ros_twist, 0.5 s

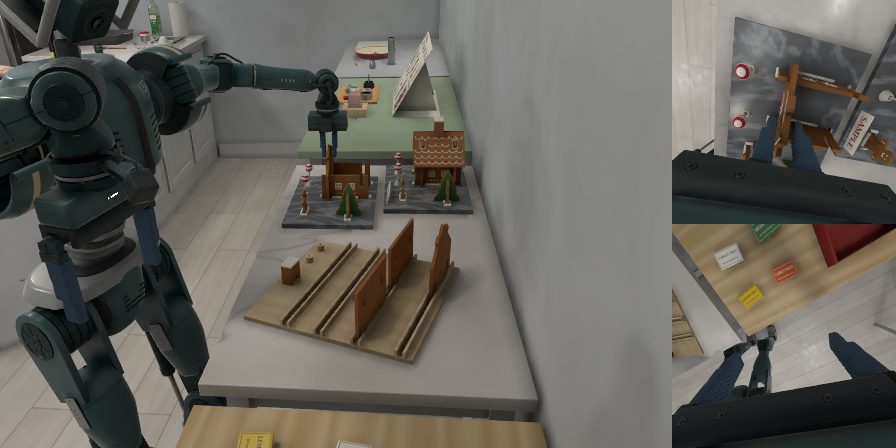R 401 -359 385, 0 0 -100, 0 -100 0, 110. L 204 702 140, 0 0 -100, 96 27 0, 20. Base. Camera 842 -761 722, -35 82 -46, 93 38 -4

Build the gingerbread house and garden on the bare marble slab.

right_twist: {linear: {x: 0.000, y: 0.000, z: 0.000}, angular: {x: 0.00, y: 0.00, z: 0.00}}
right_gripper: {position: 0.110}
left_twist: {linear: {x: 0.000, y: 0.000, z: 0.034}, angular: {x: 0.00, y: 0.00, z: 0.00}}
left_gripper: {position: 0.020}
cmd_vel: {linear: {x: 0.000, y: 0.000}, angular: {z: 0.000}}
